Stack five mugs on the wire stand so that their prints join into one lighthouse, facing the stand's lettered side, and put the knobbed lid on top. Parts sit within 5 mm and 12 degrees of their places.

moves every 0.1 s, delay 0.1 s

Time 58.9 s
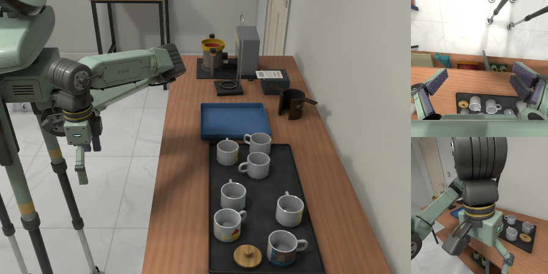C534 R426660448500600500493500600120e471624522

hold
B504499505
B514496517
B529493534
B542491549
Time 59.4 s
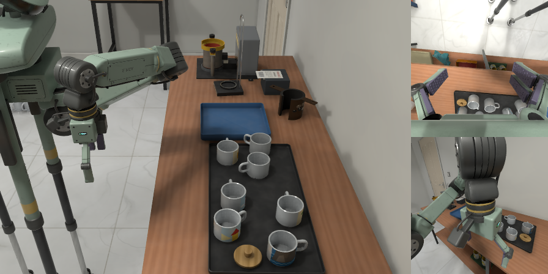C534 R434660451500600500489500599120e476624528

B552490559
B557489566
B558489568
B556489566
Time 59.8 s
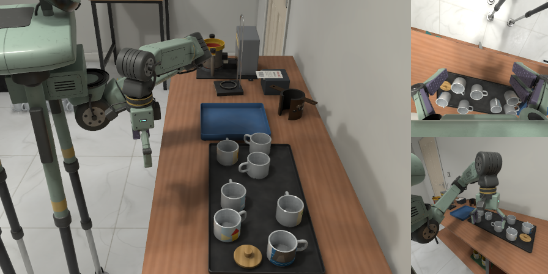C534 R464660466500600500473500596120e490624545

B547490555
B537492543
B523495527
B508498511
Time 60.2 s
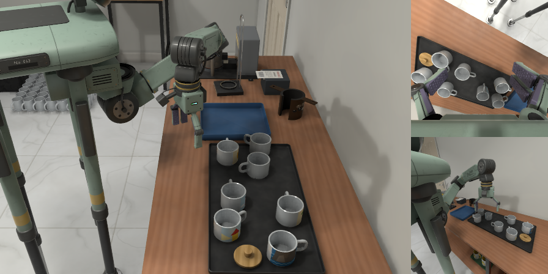C534 R490660486499600499458500591120e505624571

hold
hold
hold
hold
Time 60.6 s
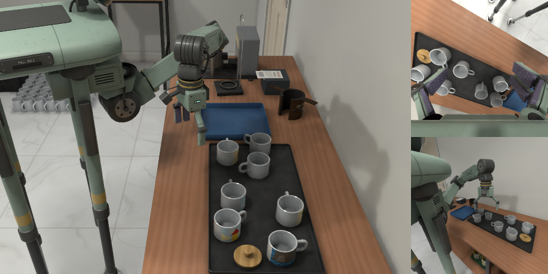C534 R489660486500600500458500591120e504624572

hold
R501500499500500500460
R506503493500498500460
R511505487500495500460
R515507482500489500460
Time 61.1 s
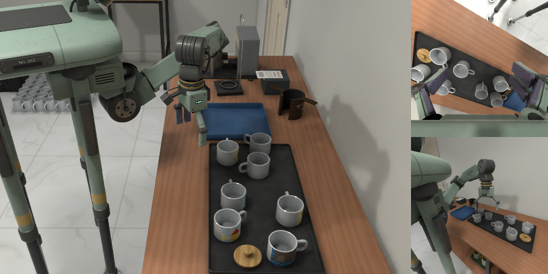C534 R491661484500600500456500590112e505623569

R516508481500483500460
R517507481500481499460e503495485
R517507481500480499460e509505482
R516507481500480500460e509506482
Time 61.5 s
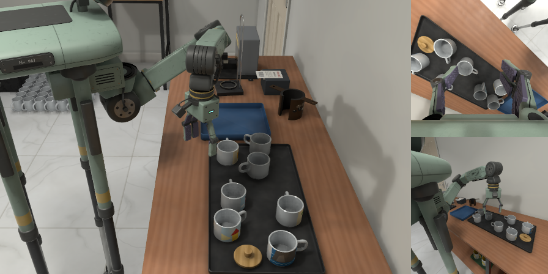C534 R497663477500600500439499579082e506621565

R516508481500480500460e505501484
R516507481499480499467e508507483
R515507482499481499500e509509483
R516507482500480499500e506504483
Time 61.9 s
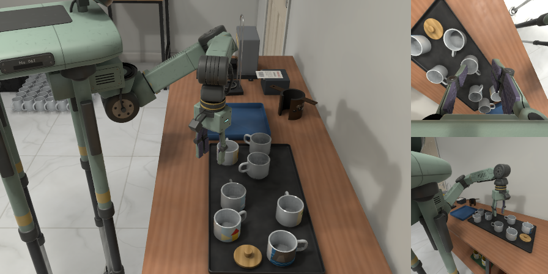C534 R504666469500600501419499558045e509624557

R515507481500480499500e502498484
R515507481499481500500e500496485
R516507482499481500500e501498485
R516507482500480499500e506508482
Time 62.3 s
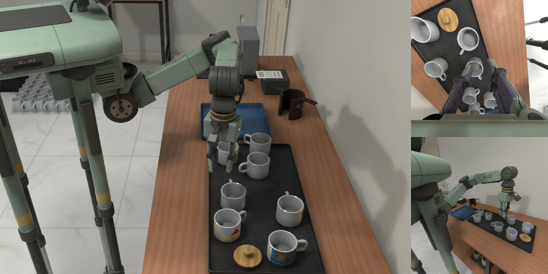C534 R511669461500600500405499532030e511624550

R515507481500480499500e508512481
R515508481500481500500
R516507482500481500500
R516507482499480499500
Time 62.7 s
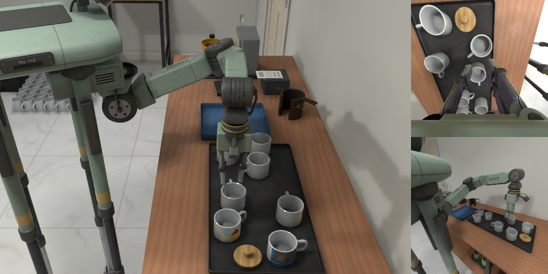C534 R517673453499600501400499504030e513627542

R516507481499480499500
R516507481500481499500
R515507482500481499500
R515507482500480499500
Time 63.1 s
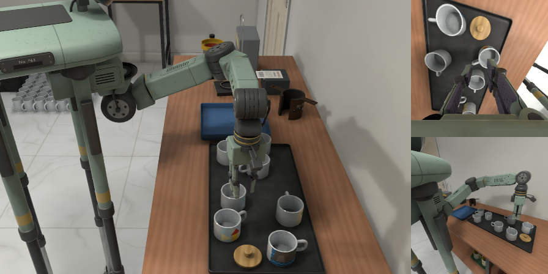C534 R525676444500600501404500472030e513627532

R516507481499480500500
R516507481499481500500
R515508482500481499500
R515508482500480499500
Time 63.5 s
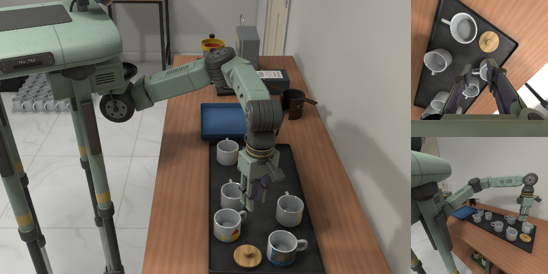C534 R531679437499600500416500446030e513629523

R516508481500480499500
R516508481499480500500
R515509482499481500500
R515510483500480499500
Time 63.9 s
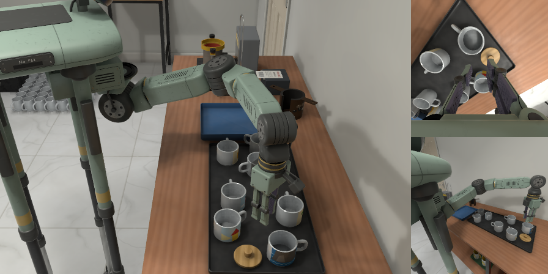C534 R537682430499600501432500426030e512631516

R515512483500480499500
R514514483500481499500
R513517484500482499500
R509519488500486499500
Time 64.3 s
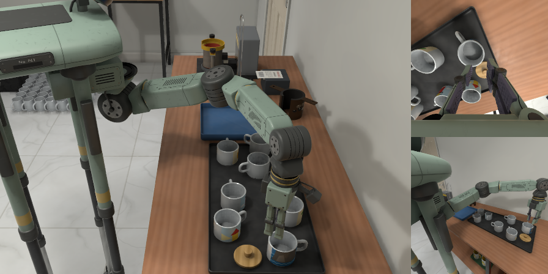C534 R543687423500600501457500410030e510635506

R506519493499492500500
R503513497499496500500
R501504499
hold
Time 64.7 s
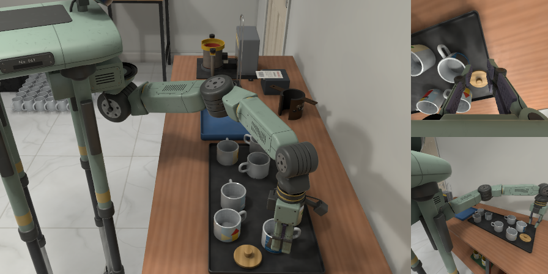C534 R546694419499600500470500405030e509639501

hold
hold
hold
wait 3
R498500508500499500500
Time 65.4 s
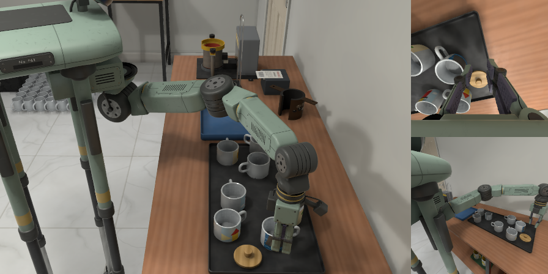C534 R546694419500600500470500405030e509639501

R497501516500498500500
R497501521500497500500
R497502520500496500500
R497505518500496500500
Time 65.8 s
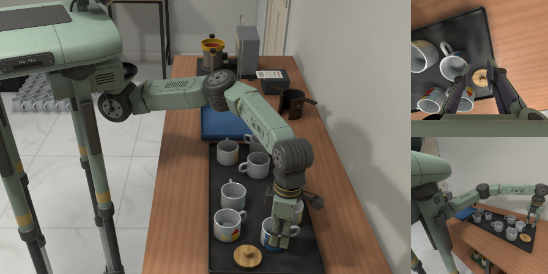C534 R545694425500600500473500404030e512637511

R498508515500496500500
R499513510
R499516504
R500518501500499501500
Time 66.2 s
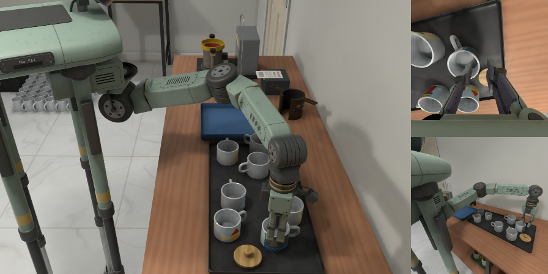C534 R544698431500600500477500403030e514638516

R500517500500499500486
R500515500
R500511500
R500506500
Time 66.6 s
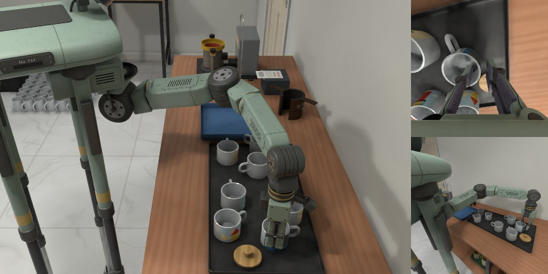C534 R544705431500600500478500402021e515640516

hold
hold
R500500500500500500484
hold
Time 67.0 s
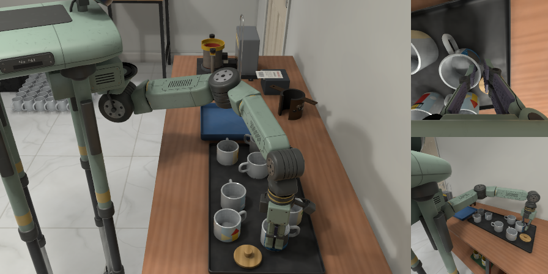C534 R544706431500600500478500402016e515641516

hold
hold
hold
hold
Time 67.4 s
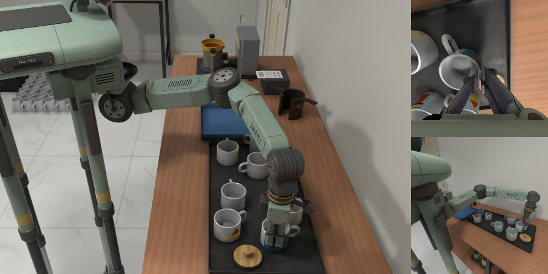C534 R544706431500600500478500402004e515641516

hold
hold
R500489500
R500477500
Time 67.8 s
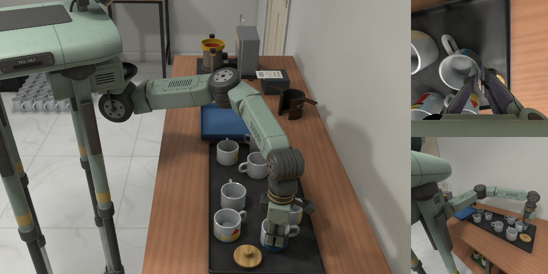C534 R544706431500600500478500402004e515641516

R500464500
R499457502
R498454511501502500500
R495456523501504500500
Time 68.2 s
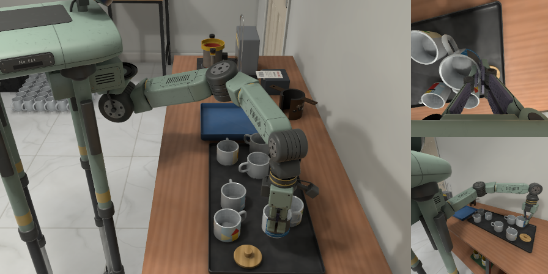C534 R544691431500600500478500402004e513635516

R492466538500506500500e501485538
R490478548500508501500e504494550
R490488555500510501500e504499555
R489494555501511501500
